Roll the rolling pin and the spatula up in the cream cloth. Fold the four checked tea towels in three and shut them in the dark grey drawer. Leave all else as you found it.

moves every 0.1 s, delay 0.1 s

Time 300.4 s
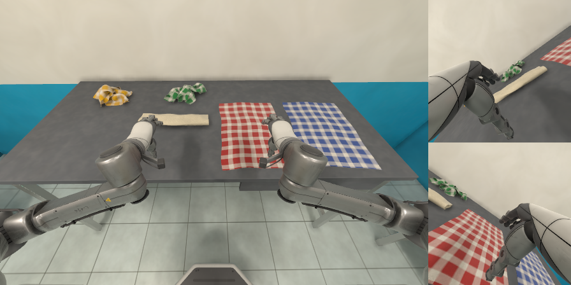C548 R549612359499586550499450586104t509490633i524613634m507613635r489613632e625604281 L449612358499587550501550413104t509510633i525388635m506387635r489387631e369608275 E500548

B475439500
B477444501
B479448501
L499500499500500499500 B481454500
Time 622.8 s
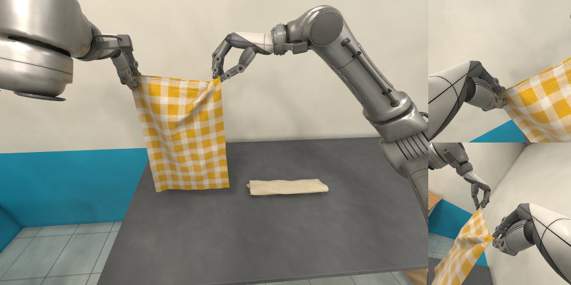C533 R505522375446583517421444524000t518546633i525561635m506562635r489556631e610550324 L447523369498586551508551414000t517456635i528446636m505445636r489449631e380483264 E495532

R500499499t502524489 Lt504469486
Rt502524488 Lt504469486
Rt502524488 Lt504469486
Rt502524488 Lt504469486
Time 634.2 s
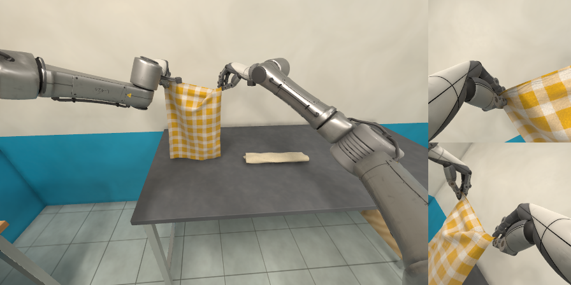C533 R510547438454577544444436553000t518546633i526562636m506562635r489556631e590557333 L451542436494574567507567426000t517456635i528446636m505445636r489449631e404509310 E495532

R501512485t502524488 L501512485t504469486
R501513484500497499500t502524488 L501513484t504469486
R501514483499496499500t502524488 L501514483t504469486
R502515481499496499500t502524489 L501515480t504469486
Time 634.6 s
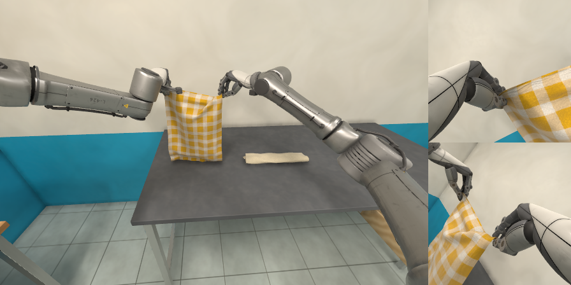C533 R511553432453577543443436551000t518546633i526562636m506562635r489556631e596563330 L452549430494574567507567426000t517456635i528446636m505445636r489449631e401510309 E495532

R502516480499496499500t502524489 L501516479t504469486e493504498
R502515479499496499500t502524489 L502516478t504469486e494503498
R502517479498495499500t502524488 L502517478t504469486e494505499
R502518479498495498500t502524488 L502518478498500500500t504469486e494506499
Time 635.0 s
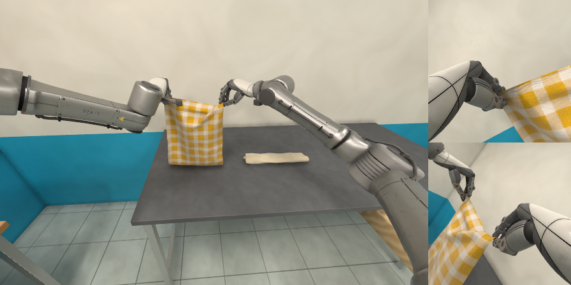C533 R512560424452578540439437549000t518546633i526562636m506561635r489556631e602567327 L453556422494574567507567426000t517456635i528446636m505445636r489449631e397511308 E495532

R502518479499496498500t502524488 L502519478497500500500t504469486e495505499
R502519478499496498500t502524489 L501519477497500500500t504469486e495505499
R502519477498495498500t502524489 L501519476t504469486e494506499
R502520476498495498500t502524489 L502520475498500499500t504469486e495506500
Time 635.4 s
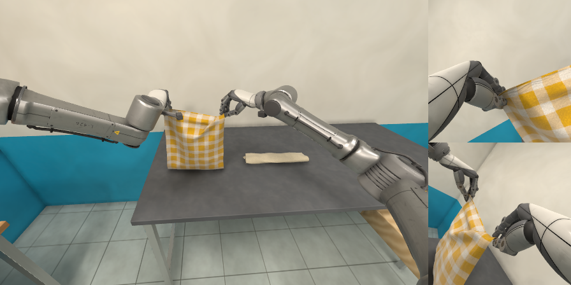C533 R513569415451580535434440546000t518546633i526562636m506561635r489556631e607571323 L453564412494576565507565424000t517456635i528446636m505445636r489449631e393513306 E495532

R502521476499496498500t502524489 L502522475497500499500t504469486
R502520477499496499500t502524488 L502521476497500500500t504469486
R502520477499495499500t502524488 L502521476497500500500t504469486
R502520477498495498500t502524489 L501521476497500500500t504469486e497507501
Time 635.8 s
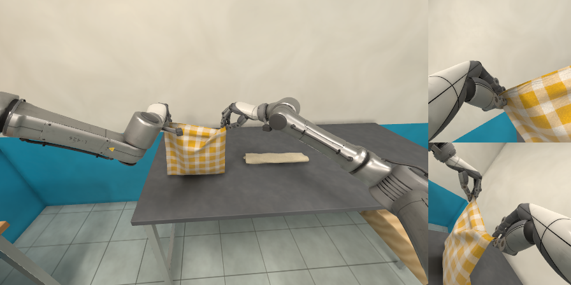C533 R513578406451582531430442542000t518546633i526562636m506561635r489556631e613576318 L455574402494578562507563422000t517456635i528446636m505445636r489449631e390516306 E495532

R501520478498495498500t502524489 L501520477497500500500t504469486e500506502
R501519478499495498500t502524489 L502519477t504469486e498508502
R502519478499496498500t502524489 L502520478497500500500t504469486e499509503
R502518479499497498500t502524489 L501520478496500500500t504469486e500509503
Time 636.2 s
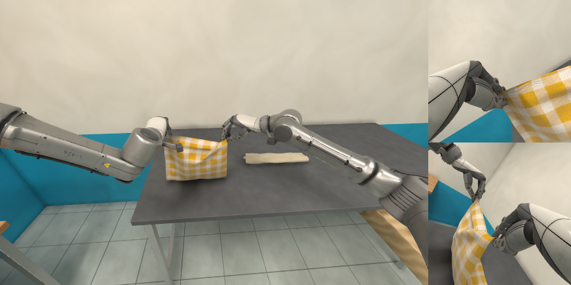C533 R514587396451583526426445538000t518546633i525562636m506561635r489556631e618579314 L455583392494580560507560420000t517456635i528446636m505445636r489449631e389518306 E495532

R502519478499497498500t502524489 L502519477496500499500t504469486e498508502
R501520477499496498500t502524489 L502519477497500499500t504469486e499509503
R501520477499496497500t502524489 L501521477497500500500t504469486
R502520477498497497500t502524489 L501521477496500500500t504469486
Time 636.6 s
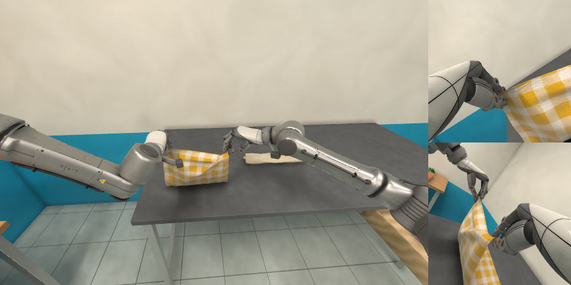C533 R515596387452585523423447535000t518546633i525562636m506561635r489556631e622583309 L456592383495583556508556417000t517456635i528446636m505445636r489449631e388522307 E495532

R502520477498497498500t502524489 L501521477496500500500t504469486
R501520478499497498500t502524489i497482493 L502520477496500500500t504469486e501510504
R501520478499497497500t502524489 L502520477496500500500t504469486e501509504
R502518479499497497500t502524489 L502519478497500499500t504469486e501510504
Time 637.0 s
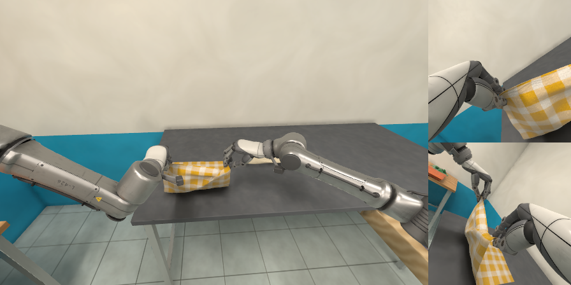C533 R516605378454587519420451533000t518547633i526562636m506561635r489556631e625586304 L457602373495586551508551414000t517456635i528446636m505445636r489449631e387526308 E495532

R502517480499497498500t503524488 L501518479497500499500t504469486
R501516481499497498500t503524488m500492497 L501517481496500500500t504469486
R500515483499497498500t503524488 L501515483496500500500t504469486
R500513485499497498500t502524489 L501513485496500500500t504469486
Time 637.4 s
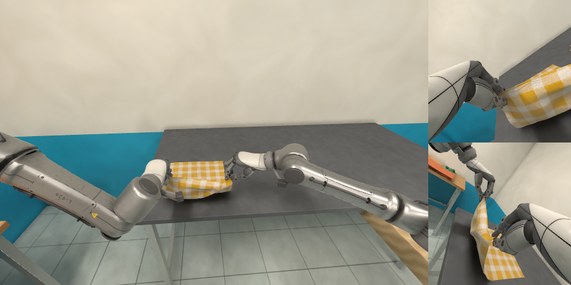C533 R517613369457589516417454530000t518547633i527562636m506561634r489556631e628588300 L458610364496588547508547412000t517456635i528446636m505445636r489449631e388531310 E495532

R501511487499497497500t502524489 L500512487496500500500t504469486
R501508489499496497500t502524489i495482493r500499500 L500509489497500499500t504469486e502502502
R500505492t503524489m500492497 L500506491497500499500t504469486e502500501
R500502496t503524488 Lt504469486
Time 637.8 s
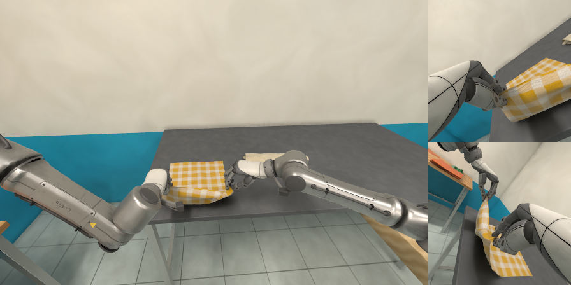C533 R517619364459590513414457527000t518547633i527562636m506560635r489555631e629589298 L459616359496591542508542410000t517456635i528446636m505445636r489449631e388534311 E495532

Rt503524488 Lt504469486
Rt503525488i495481492 Lt504469486
Rt503525488 Lt504469486
Rt503525488 Lt504469486
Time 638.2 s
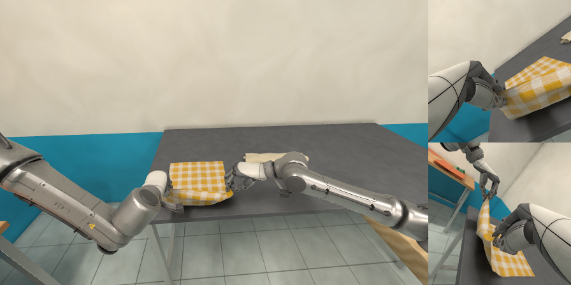C533 R517619363459590513413457526000t518547633i525562636m507560635r489555631e629589298 L459616358496591540508541409000t517455635i528446636m505445636r489449631e388534311 E495532

Rt503524488 Lt504469486
Rt503524488 Lt504469486
Rt503524488i499480492 Lt504469486
Rt503524488 Lt504469486
Rt503524488 Lt504469486 E504513
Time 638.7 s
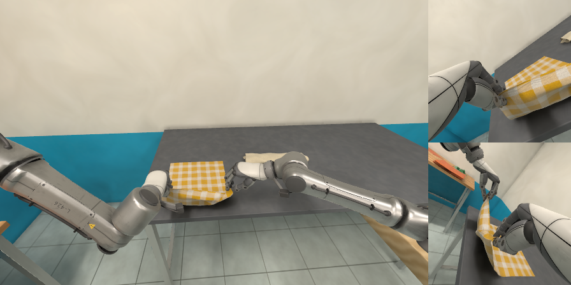C533 R517619363459590512413457526000t518547633i524562636m506557634r489555631e629589298 L459616358496591540509541409000t517455635i528446636m505445636r489449631e388534311 E495532

Rt503524488 Lt504469486 E511536
Rt502524488 Lt504469486 E518558
Rt502524488 Lt504469486 E519563
Rt502524488 Lt504469486 E514546
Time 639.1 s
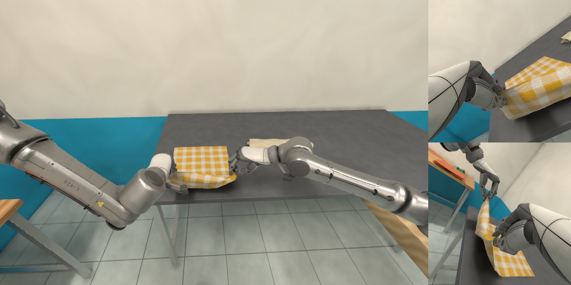C539 R522617363460590514414457529000t518548633i526562636m506558634r489555631e631586295 L463614360498591541505541409000t517455635i528446636m505444636r489449631e391531316 E497539

Rt502524488 Lt504469486
Rt502524488 Lt504469486
Rt502524488 Lt504469486
Rt502524488 Lt504469486
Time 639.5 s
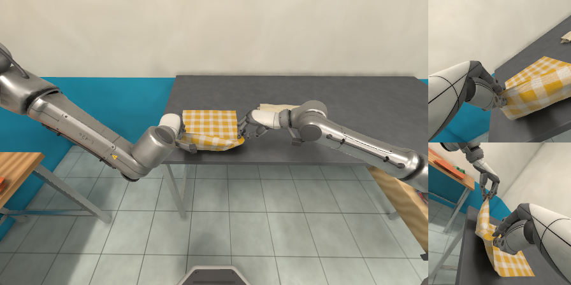C548 R528614364460590516416457533000t518548633i526562636m506558634r489555631e634583291 L469611364500591541501541409000t517455635i528446636m505444636r489449631e395528322 E500548

Rt502524488 Lt504469486
Rt502524488 Lt504469486
Rt502524488 Lt504469486
R500500500500501499500t502524488 L499502501497500500500t504469486
R499501501500503500500t502524488 L499505504494500500500t504469486
R499503503500504500500t502524488 L498507506493500500500t504469486
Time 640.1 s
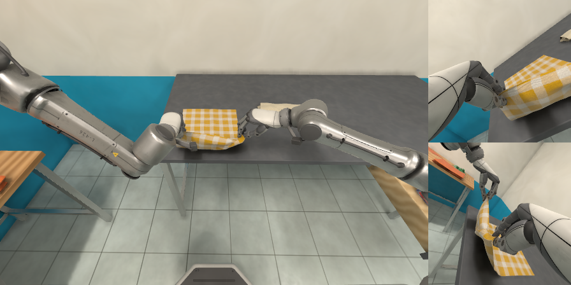C549 R528614365461591516416458534000t518548633i526562636m506558634r489555631e634583291 L469612364500593538501538407000t517455635i528446636m505444636r489449631e395528322 E500548

R499504505500505500500t502524488 L498508506492500500500t504469486
R499504506500505500500t502524488 L498508508492500500500t504469486
R499504507500505500500t502524488 L499506509493500499500t504469486
R499503510501504500500t502524488 L498504512492500500500t504469486
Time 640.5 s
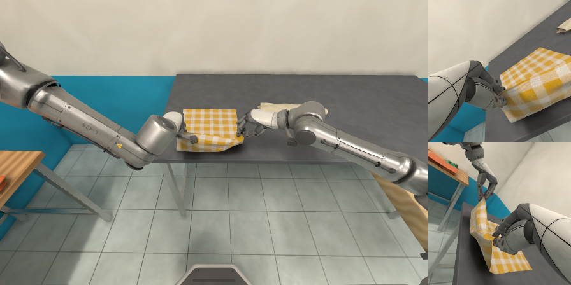C549 R528616367462591519419458540000t518548633i526562636m506558634r489555631e633587290 L469616367499596527501527404000t517455635i528446636m505444636r489449631e395527322 E500548

R499502512501504500500t502524488 L498503515491500500500t504469486e505489500
R500502516501504500500t502524488 L498502519491500500500t504469486e507488501
R500502518501504501500t502524488 L498501522491500500500t504469486e508490502
R500502519501504501500t502524488 L498501523491500500500t504469486e509491503
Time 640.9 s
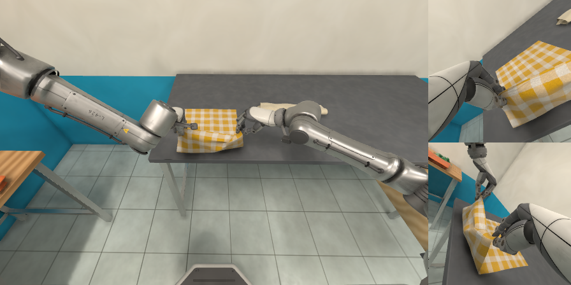C549 R528617374463590521422457545000t518548633i526562636m506558634r489555631e630590292 L468618374499599514501514401000t518455635i528445636m505444636r489449631e396523322 E500548

R500502519501504500500t502524488 L498501522491500499500t504469485e512493504
R499504517501503500500t502524488 L498503521491500499500t504469486
R499507516501503500500t502524488 L497506521490500500500t504469486
R500510516501503501500t502524488 L497509520489500500500t504469486
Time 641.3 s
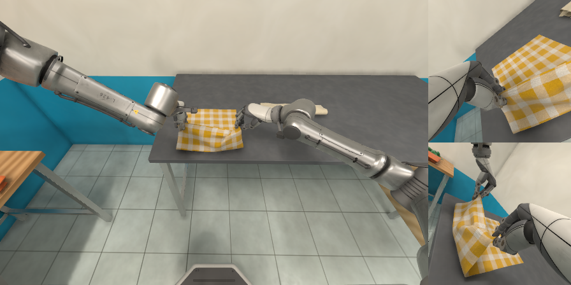C549 R528620382463590524424456549000t518548633i526562636m506558634r489555631e626592295 L468620384500600499501499400000t518455635i528445636m505444636r489449631e401519323 E500548

R501512515501503501500t502524488 L498512519490500500500t504469486
R500513514501504500500t503524488 L498513518490500500500t504470486
R500513512501504500500t503524488 L498513516490500500500t504470486
R500514511t503524488 L498513514492500500500t504470486e525505510
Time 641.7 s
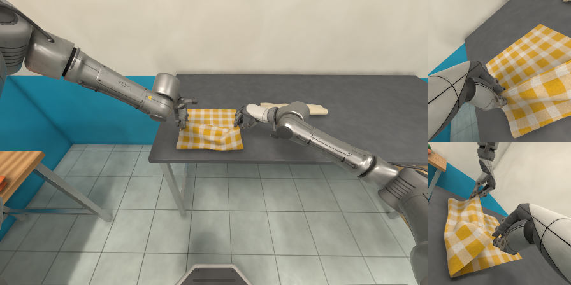C549 R527625389463589526428455552000t518548633i526562636m506558634r489555631e622596297 L467625391501598483501483402000t518455635i528445636m505444636r489449631e409519327 E500548

R500515510500502500500t503524488 L498514512494500500500t504470486
R500515509500502500500t503524488 L498515511495500501500t504470486
R500516508501502500500t503524488 L498517510495500501500t504470486
R501516508501502500500t503524488 L498516510495500500500t504470486
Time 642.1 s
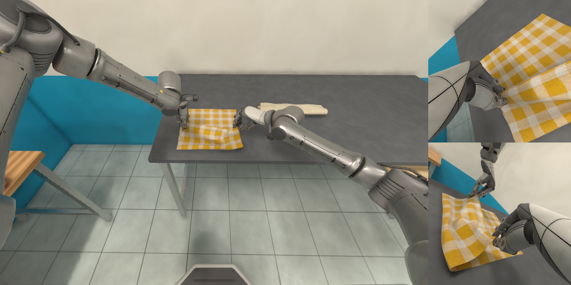C549 R527632394463589528429454554000t518548633i526562636m506558634r489555631e618599298 L467632397500596473501473404000t518455635i528445636m505444636r489449631e417522330 E500548

R501516507501502500500t503524488 L497516509495500500500t504470486
R500512505501502500500t503524488 L497513507495500501500t504470486
R500509503t503524488 L498510504495500501500t504470486
R501505501500501500500t503524488 L499505501496500500500t504470486
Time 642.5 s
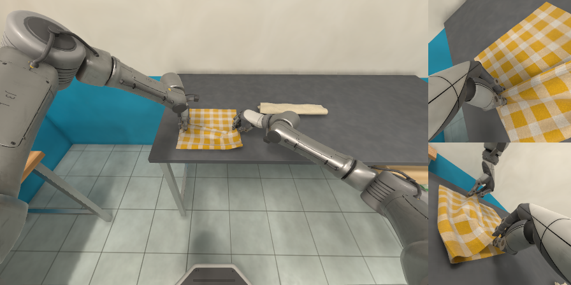C549 R527638397464588529431453556000t518548633i526562636m506558634r489555631e615602298 L466638401500594465501465406000t518455635i528445636m505444636r489449631e422530333 E500548

Rt503524488 Lt504470486
Rt503524488 Lt504470486
Rt503524488 Lt504470486
Rt502524488i496481492 Lt504470486
Rt502518492i497485494m500497498r500501500 Lt503477490i494513495m501507496r499497500
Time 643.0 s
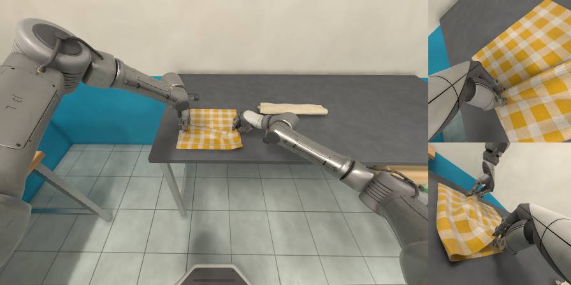C549 R527639398464588530432453556000t518548633i526562636m506558634r489555631e614603298 L467639401501593462501462407000t518455635i528445636m505444636r489449631e423533334 E500548

R501499499t500504498i498493497m500501500r500505500 Lt500492496i496503498m501500498r499492500
Rt499493501i499499499m500504501r500508500 L498499498t499505499i498493500m501495499r500488501
R500498499t498489502i499503500m500504501 Lt499507500i499492500m500495499r500491500
Rt498489502 Lt499506500i499492498m500495499
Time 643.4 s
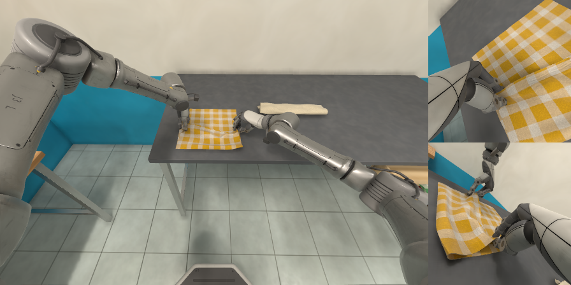C549 R528639398464588530432453556000t518545633i525560635m506560635r489561631e614603298 L466639401501593462501462407000t517457634i526442636m507441635r489439632e423533334 E500548

Rt499495501i500502500 Li499496499m500498500
Rt500499500 Lt500501500i499500500
Rt500500499i500501500m500502500r500502500 Lt500502500i500499500m500498500r500498500
Rt500498500i500503500m500504500r500504500 L499498499t500503500i500498500m500497500r500496500
R500498499t500499500i500501500m500502500r500502500 Lt500501500i500499500m500498500r500498500
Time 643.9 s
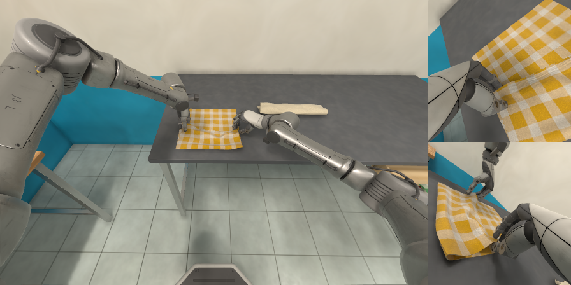C549 R528639398464588530431453556009t516538634i525563635m506563635r489563631e614603298 L466639401501593462501462407010t516462634i525436635m507437635r488436631e423533334 E500548

R500497500t499496500i500504500m500504500r500504500 L500497500t499503500i500497500m500496500r500496500
R501496501500500499500t500498500i500502500m500501500r500501500 L500497500t500502500i500499500m500498500r500499500
R501496501499500499500t499496500i500505500m500504500r500504500 L500497500t499505500i500495500m500496500r500496500
R501496502499500499500t500499500i500501500m500502500r500501500 L499496500t500501500i500498500m500499500r500499500
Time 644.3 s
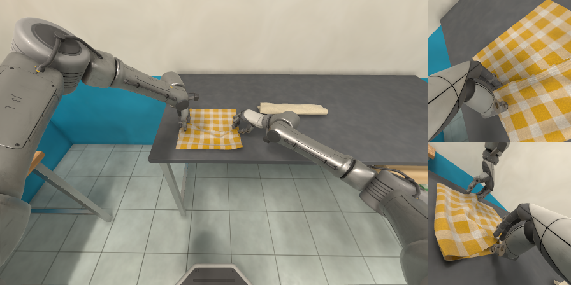C549 R528638399464589529431454556016t516534634i525567635m506567635r489567631e614602299 L466638401501593462501462407017t516466634i525433635m507433635r488432631e423533334 E500548

R501495502499500499500t499496500i500504500m500505500r500504500 L499495500t499504500i500496500m500496500r500496500
R501494502499500498500t500498500i500501500m500501500r500501500 L500495500t500501500i500499500m500499500r500499500
R501494502499501498500t499495500i500504500m500504500r500504500 L500494501t499504500i500496500m500496500r500496500
R502494503498501498500t500499500i500501500m500501500r500502500 L499494502t500501500i500499500m500499500r500499500
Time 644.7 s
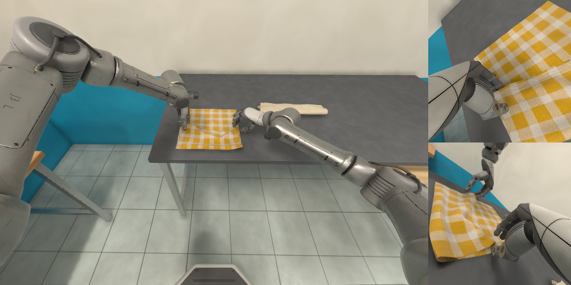C549 R529637400466590528430456557023t515531634i525570635m507571635r489571631e614600300 L466637402501593462501462407024t515469634i525430635m507429635r488429631e423532334 E500548

R502492503498501498500t499496500i500504500m500504500r500505500 L499493502t499504500i500496500m500496500r500496500
R501491503498502498500t500499500i500501500m500501500r500501500 L499492502t500501500i500499500m500499500r500499500e507499502
R501490502498502497500t499496500i500504500m500504500r500504500 L499490501t499504500i500496500m500496500r500496500e505496500
R500489501498502497500t500499500i500501500m500501500r500501500 L500489500t500501500i500499500m500499500r500499500e501498499
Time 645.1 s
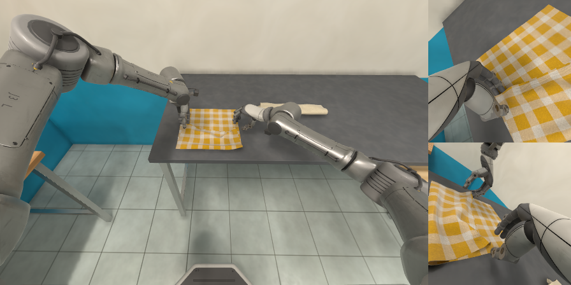C549 R530634402469592526431460560029t515528634i525573635m507574635r489575631e614598302 L466634403501593462501462407030t515472634i525426635m507426635r488426631e424531333 E500548

R500486500498503498500t499496500i500504500m500504500r500504500 L500487498502500500500t499504500i500496500m500496500r500496500
R499482498498505498500t500499500i500501500m500501500r500501500 L499483497505500500500t500501500i500499500m500499500r500499500
R499479496498506498500t499496500i500504500m500504500r500504500 L499479496507500500500t499504500i500496500m500496500r500496500
R498478494498506498500t500499500i500501500m500501500r500501500 L500478495507500500500t500501500i500499500m500499500r500499500
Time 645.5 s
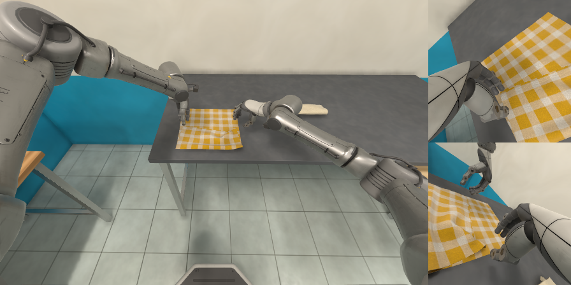C549 R531629402474593524432464564036t514525634i525577635m507577635r489578631e614596303 L466629403501594466501466406036t514475634i525423635m507423635r488423631e422526332 E500548

R498481495498506497500t499496500i500504500m500504500r500504500 L499480496506499500500t499504500i500496500m500496500r500496500
R498485496498506497500t499493500i500507500m500506500r500506500 L499485497505500500500t499507500i500494500m500494500r500494500e499487496
R499491497t498490500i500510500m500509500r500509500 L499492497503500500500t498510500i500491500m500491500r500491500
R499496498500501500500t499491500i500509500m500509500r500509500 L500496498t499509500i500491500m500491500r500491500
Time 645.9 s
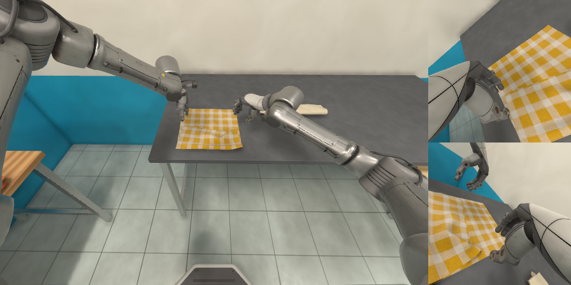C549 R530621400479595523437469571045t514521634i525581635m507581635r489582631e613596305 L466621403500597475501475403045t514479634i525418635m507419635r488418631e419517330 E500548

hold
hold
hold
hold
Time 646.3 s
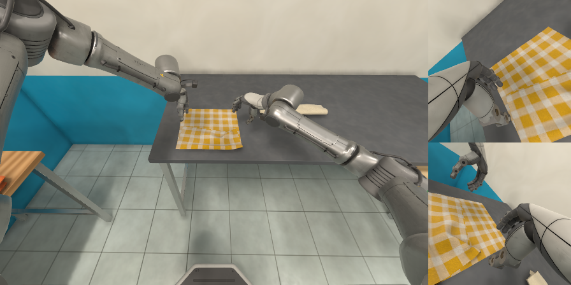C549 R530620400480595523438469572062t512512634i525590635m507590635r489591631e613596305 L466620403500597475501475403062t512488634i525410635m507410635r488409631e419516329 E500548

hold
L499499499
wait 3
R498500493501505500500t500498500i500502500m500501500r500501500 L499500493505500500500t500502500i500499500m500499500r500498500e490505499
R496500488501510500500t500499500i500501500 L499500486510500500500t500501500r500499500e479506496
R494499483502512500500t500497500i500503500m500503500r500503500 L499500480511500500500t500503500i500497500m500497500r501497500e475507494
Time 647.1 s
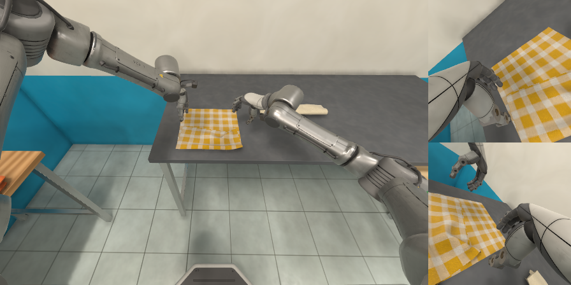C549 R530620399480595524440469574063t512511634i525591635m507591635r488591631e613597304 L466620402500598478501478402063t512488634i525409635m507409635r488409631e417517329 E500548

R494499480502511500500t500498500i500501500m500502500r500502500 L499500477511500500500i500498500m500498500r501499500e477507494
R494501478502511501500t499497500i500503500m500503500r500503500 L499501474511500500500t499503500i500497500m500497500r500497500
R495502476502512501500 L500501472511500500500
R494502474502512500500t499497500i500503500m500503500r500503500 L500501471511500499500t500503499i500497500m500497500r500497500
